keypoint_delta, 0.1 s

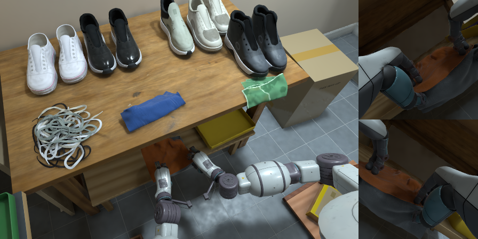R 82 1128 514, -32 82 47, -46 -57 68, 21, tips 22 37 153, 29 74 153, 6 83 153. L -66 1127 445, -14 83 54, 21 55 -81, 27, tips 21 -33 154, 30 -80 154, 6 -81 155. Base. Camera 1495, 1 83 56, 100 -1 0

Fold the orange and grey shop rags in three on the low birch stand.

R504507492481477529502499498t501518495i500492498m500498499 L504507490494489521497488509t500500499i500504500m500500499 B500500500
